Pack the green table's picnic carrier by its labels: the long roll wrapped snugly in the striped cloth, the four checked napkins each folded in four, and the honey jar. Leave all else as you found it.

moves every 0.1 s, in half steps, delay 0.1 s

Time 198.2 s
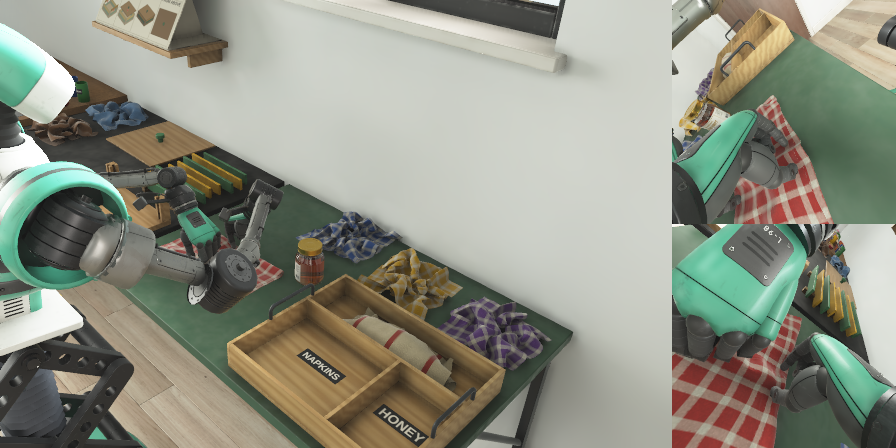C532 R447717569500600501432500574015t515526624i514568626m507543574r490540566l479539559e457670470 L428716547501600500429500570016t515475625i515432625m506457574r490460566l479460559e329678572

Rt500505500i501491499 Lt500495500i500505500
Rt500505500i501491499 Lt500495500i500506500
Rt500505500i501493500 Lt500495500i500506500
Rt500505500i501494500 Lt501494500i501506500
Rt500506500i501494500 Lt501494500i501507500
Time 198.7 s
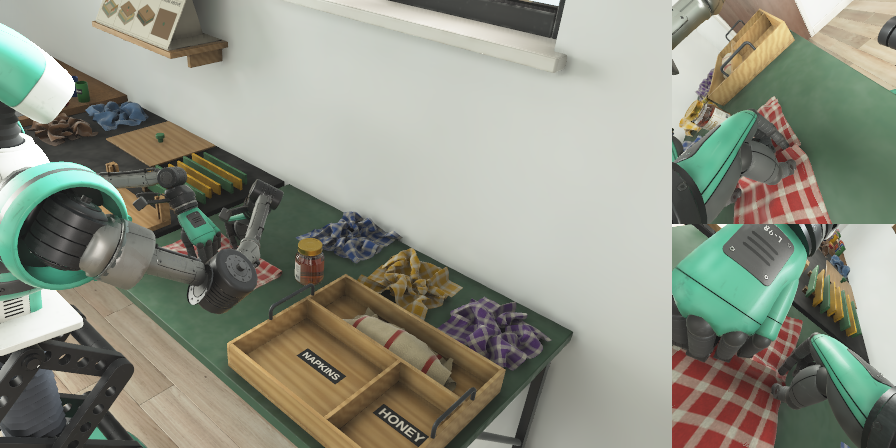C532 R447717568500600500432500574006t515530625i516559626m507543574r490540566l479539559e457670470 L428716547501600500429501570006t514469625i515438626m506457574r490460566l479460559e329678572

R502506501t500507499i501493499 Lt500494500i501507500
Rt500508499i501493499 Lt500494499i501507499
Rt500508499i501494499 Lt500494500i501508499
R500506500t500502500i501494499 L497506501t500494499i501508498
Rt500505499 Lt500493499i500503499
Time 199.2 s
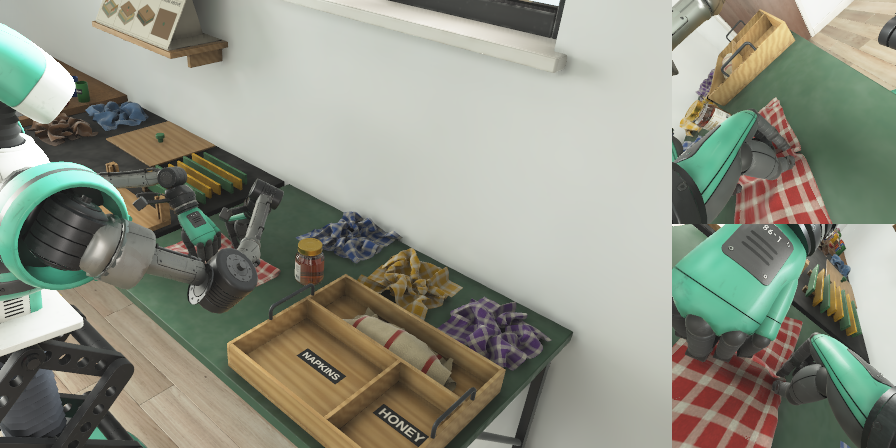C532 R447717569501600500432500574000t515535625i517552626m507543574r490540566l479539559e457669470 L428716547501600500429501570000t515463625i516444627m506457574r490460566l479460559e329678572

Rt501512496i502489496m500500498r500501498l500500499 L499508502i501505499
Rt502520493i503483493m500500497r500500497l500500497 Lt501489496i502511496m500500499r500500499l500500499
Rt502523492i503481491m500500497 Lt502483494i503518494m500500497r500500497l500500497
Rm500500497r500500497 Lt503480492i504522491
R500508500m500500497r500500497l501501498 L497506501m500500497r500500497
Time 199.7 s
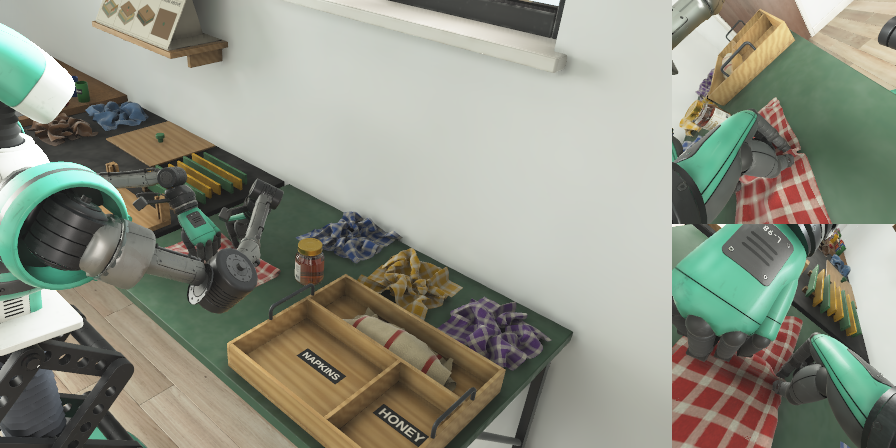C532 R447717568501600500432500574000t515535625i517550625m507543571r490540564l479539557e457669470 L428716547501600500429501570000t515461625i516446626m506457572r490460564l479460558e329678572

Rm500500497r500500497l501501498 Lm500500497r500500497l501499498
Rm500500497r500500497l501501498 Lm500500497l501499498
R500506500m500500497r500500497l500500498 Lm500500497r500500497l501499498
Rm500500497l500500498 L499508502m500500497r500500497l500500498
Rm500500497r500501497l500500498 Lm500500497l500500498
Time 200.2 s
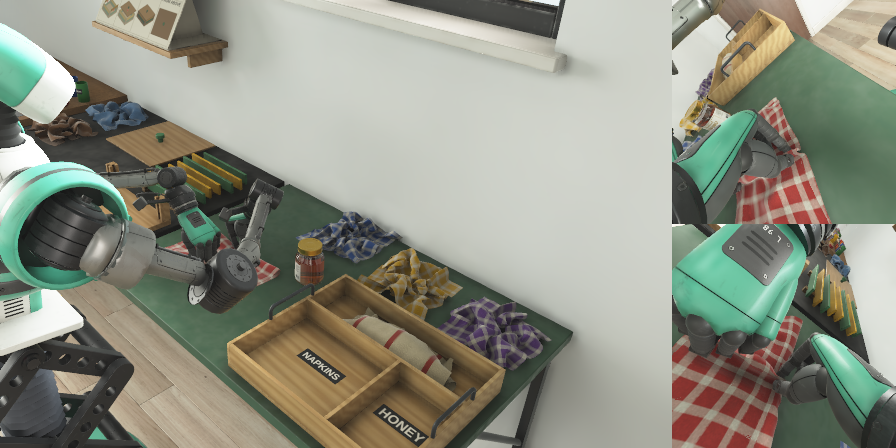C532 R447717568501600500432500574000t515536625i517551625m507544567r491540559l479540554e457669470 L428716547501600500429501570000t515461625i516446626m506457568r490460560l479459554e329678572

Rl500501498 Lm500500497r500499497l500500498
Rm500501498 L497506501m500500497l500500498
Rr499501499 Lm500499498l500499498
Rl500501499 Lm500499498r499499499
R500508500m500501499r499501499 Lm500499499l500499499
Rr500502499 L499508502r500499499
Lr500499499
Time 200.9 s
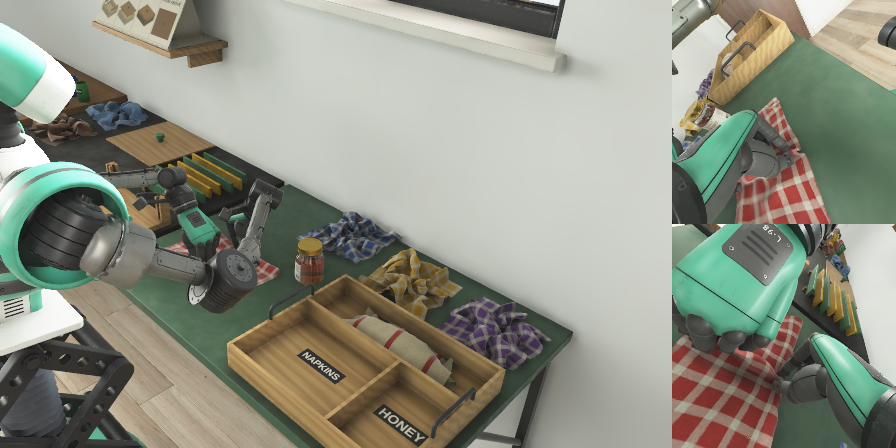C532 R447717568501600500432500574000t515536625i517551625m507545563r490542556l478542551e457669470 L428716547501600500429501570000t515461625i516446626m506455563r490458556l478458551e329678572

R499506502
L499506502
hold
R500508500
L497508501
R500506500
L499506502
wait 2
R500502500 L497500501
R500494500 L496494502501502503500
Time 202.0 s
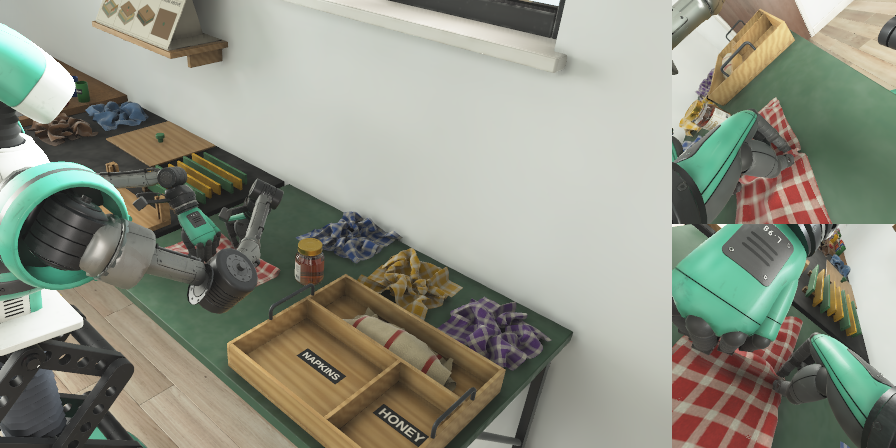C532 R447717569501600500432500574000t515536625i517551625m507545563r490543556l478542551e457669470 L428716547501600500429501570000t515461625i516446626m506455563r490457556l478458551e329678572

R500484500 L498484503
R500476500 L499474502
R500470500 L498468499
R500468500 L498468499
R500468500499502502500 L500468500
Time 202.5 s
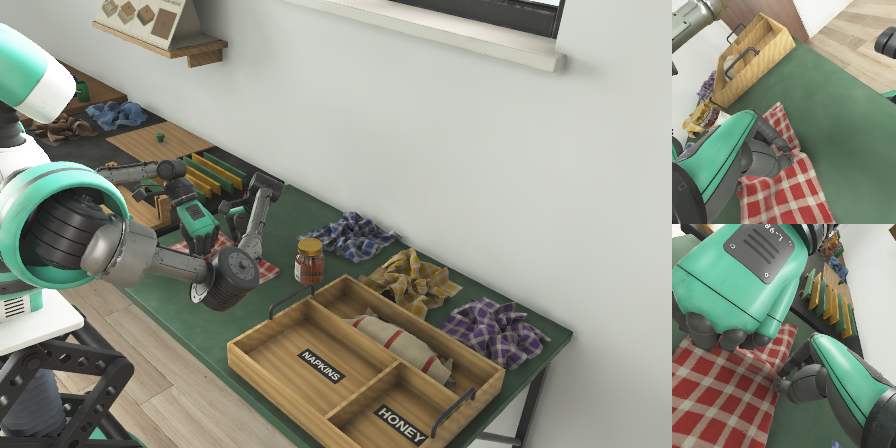C532 R447712569500600500432500574000t515537625i517551625m507545563r490543556l478542551e458668470 L427711547500600500429500571000t515461625i516446626m506455563r490457556l478458551e330677573

R500470500 L500470500
R498470499500500500500 L500470500
R498470499 L500470500
R500476500 L499476497
R500482500 L499482497
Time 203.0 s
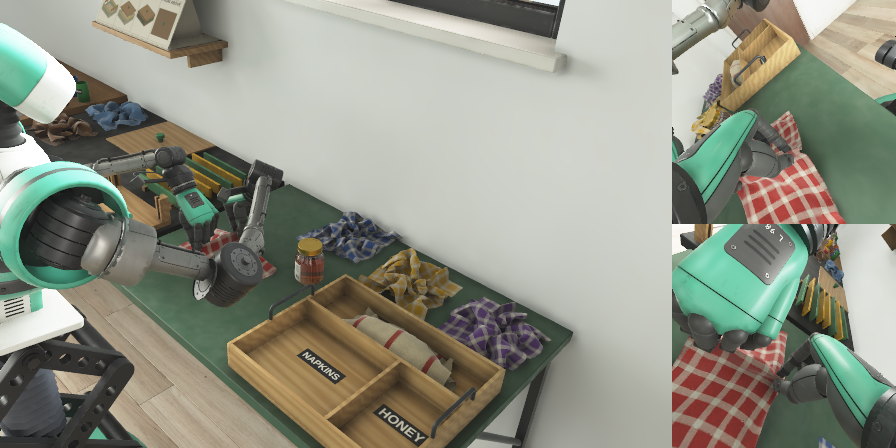C532 R447704568500600500433500574000t515537625i517551625m507545563r490543556l478542551e459666470 L427703548500600500429500571000t515461625i516446626m506455563r490457556l478458551e331675575

R500490500
R500496500
hold
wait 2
R500490500 L500490500
R499480502 L500478500
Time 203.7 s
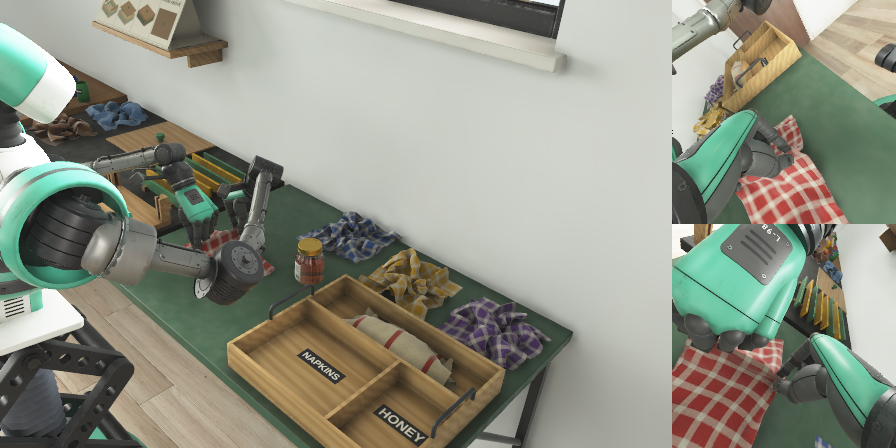C532 R447702568500600500433500574000t515537625i517551625m507545563r490543556l478542551e460665471 L427701547500600500429500571000t515461625i516446626m506455563r490457556l478458551e332674575

R497466501 L500466500
R498458499 L500458500
R498454499 L499454497
R498456499 L499454497
R498454499 L498454499
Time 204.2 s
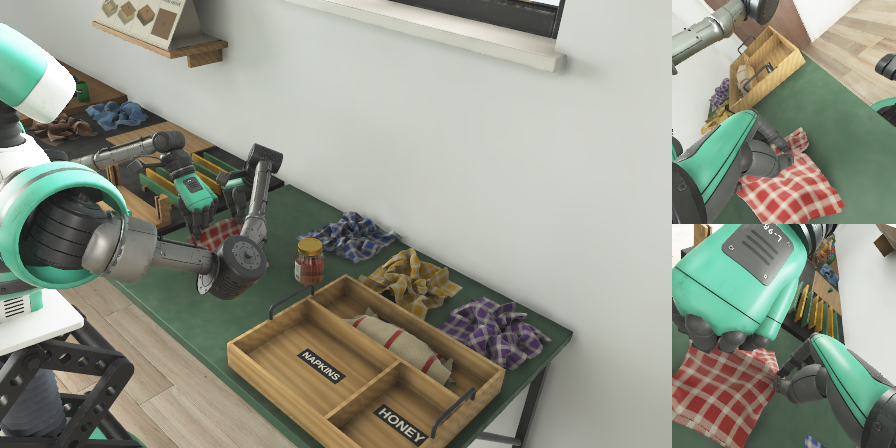C532 R447695569500600500433500574000t515537625i517551625m507545563r490543556l478542551e461662471 L427694547500600500429500571000t515461625i516446626m506455563r490457556l478458551e334672577

R498454499 L500454500
R498454499 L499454497
R498454496 L499454497
R497454493 L497454493
R496454492 L497454491
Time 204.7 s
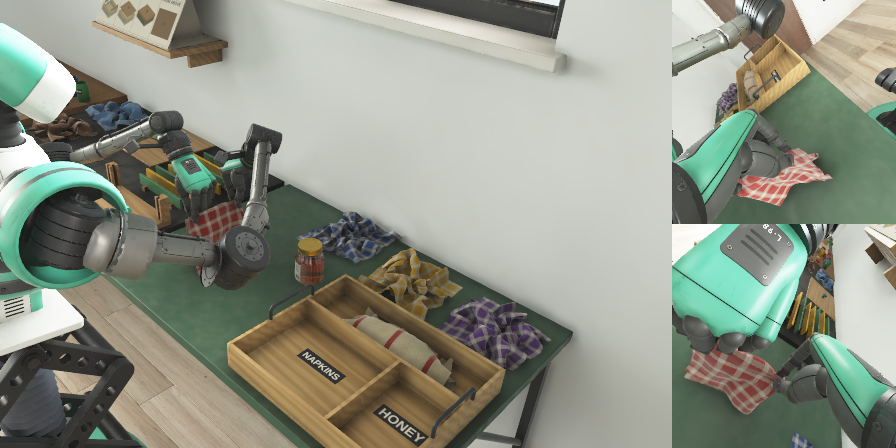C532 R446682568500600500433500574000t515537625i517551625m507545563r490543556l478542551e463658473 L427680547500600500429500571000t515461625i516446626m506455563r490457556l478458551e338668579

R495454489e511480498 L496456488
R495456487e511480495 L495456487
R494458484 L494458484
R494458481 L492458483
R493460478 L492460480
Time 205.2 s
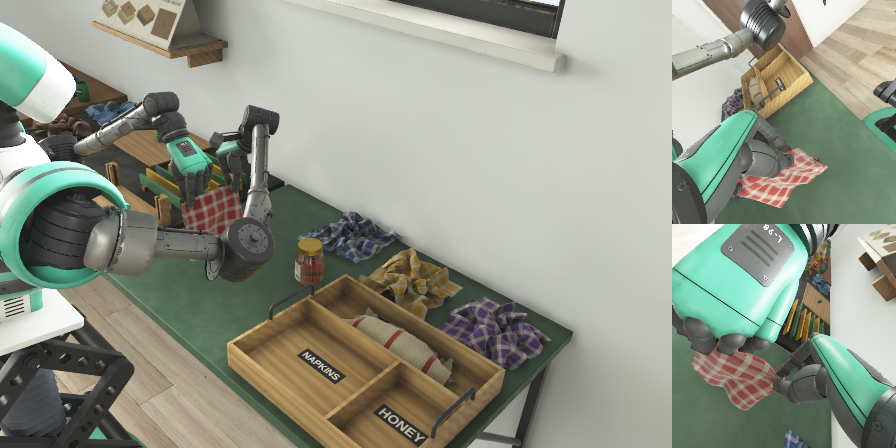C532 R445670565500600500433500574000t515537625i517551625m507545563r490543556l478542551e465654473 L426669544500600500429499571000t515461625i516446626m506455563r490457556l478458551e342664581

R490462476 L491460477
R489464473 L490464472
R488466472 L487466469
R487468469 L487468469
R485470468 L487470469
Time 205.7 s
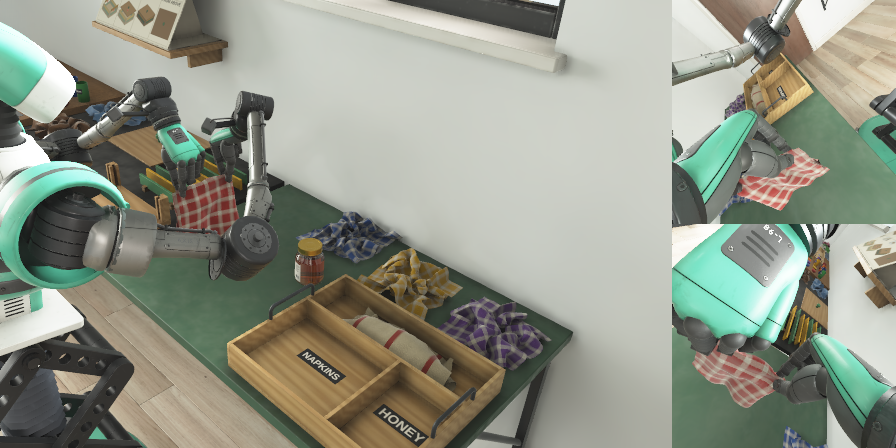C532 R443660559500600500433500574000t515537625i517551625m507545563r490543556l478542551e467651470 L423659537500600500429499570000t515461625i516446626m506455563r490457556l478458551e346661581

R485470468 L487470467
R485472468 L487472467
R489476473 L489476473
R492484480 L492484480
R495492489
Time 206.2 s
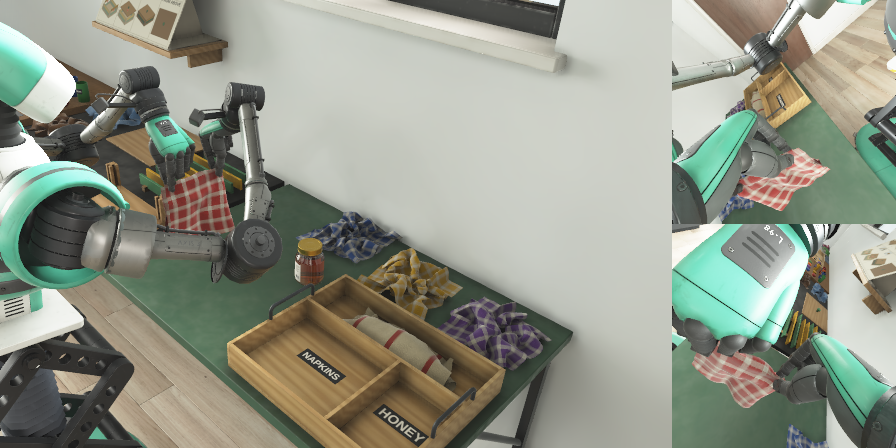C532 R440653551500600500433500574000t515537625i517551625m507545563r490543556l478542551e469650466 L420652530500600501429499570000t515461625i516446626m506455563r490457556l478458551e350658581

hold
L500500500
hold
L500498500
hold
